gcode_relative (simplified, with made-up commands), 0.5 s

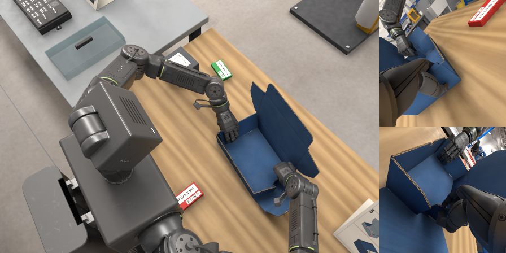R 507 -118 846, 18 -3 -98, 14 99 0, 0, tips 14 30 90, 17 41 90, 5 38 52, -9 36 47, -18 35 42. L 436 131 834, 0 -5 -100, 5 100 -5, 22, tips 14 -36 102, 17 -71 106, 3 -71 105, -11 -70 102, -23 -73 92. Base. Camera 84 -303 2034, 19 40 -90, 86 -51 -4

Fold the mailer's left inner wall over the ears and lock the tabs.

T1 G91 G1 X0.1 Y-0.3 Z-0.1
T2 G91 G1 X-0.1 Y4.7 Z-1.1 A0.0 B0.0 C0.0 S2.0
T2 M100 (thumb) -0.6 -1.3 0.6
T2 M100 (index) 0.4 2.7 -1.4
T2 M100 (middle) -0.2 3.6 -1.0
T2 M100 (ring) 0.7 1.7 -0.6
